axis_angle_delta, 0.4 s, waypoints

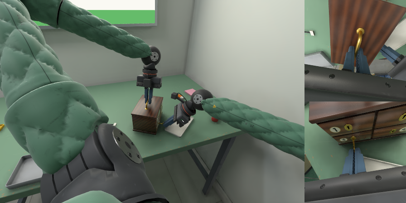R 382 495 40, -52 41 -75, 61 79 0, 2. L 333 590 133, -18 -20 -96, 75 -66 0, 7. Camera 98 88 494, 38 74 -55, 89 -46 0

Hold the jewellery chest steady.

right position: -0.5 0.5 0.1; rotation: 0.53 0.66 0.54 0.2; gripper: 0.0
left position: 0.0 0.0 0.1; rotation: -0.46 0.17 0.87 0.1; gripper: 0.0
